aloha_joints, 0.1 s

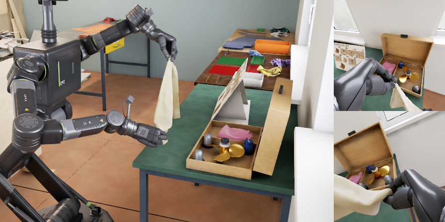R joints 58 53 -72 108 21 -32 122, 563 -125 926, 31 79 -53, 93 -37 0, 0, tips 15 37 125, 24 48 125, 8 48 126, -10 43 56, -22 42 51. L joints 120 21 -88 92 72 -90 119, 548 17 1205, 30 -39 -87, -79 -62 1, 0, tips 16 -43 125, 26 -50 126, 8 -50 126, -10 -43 56, -22 -42 51. Torso joints 282. Base. Camera 930 -1431 1556, -24 90 -36, 96 27 2
[2.099, 0.359, -1.530, 1.611, 1.254, -1.572, 2.073, 0.00, 0.016, -0.043, 0.125, 0.026, -0.050, 0.126, 0.008, -0.050, 0.126, -0.010, -0.043, 0.056, -0.022, -0.042, 0.051, 1.010, 0.928, -1.251, 1.881, 0.371, -0.561, 2.131, 0.00, 0.015, 0.037, 0.125, 0.024, 0.048, 0.125, 0.008, 0.048, 0.126, -0.010, 0.043, 0.056, -0.022, 0.042, 0.051, 0.282, 0.000, 0.000, 0.000]

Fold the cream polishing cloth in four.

[2.093, 0.385, -1.521, 1.637, 1.252, -1.549, 2.052, 0.00, 0.017, -0.063, 0.117, 0.021, -0.039, 0.121, 0.005, -0.040, 0.120, -0.010, -0.043, 0.056, -0.021, -0.041, 0.051, 1.058, 0.947, -1.287, 1.873, 0.446, -0.535, 2.075, 0.00, 0.017, 0.055, 0.119, 0.021, 0.041, 0.122, 0.006, 0.040, 0.122, -0.011, 0.043, 0.056, -0.022, 0.042, 0.051, 0.282, 0.000, 0.000, 0.000]
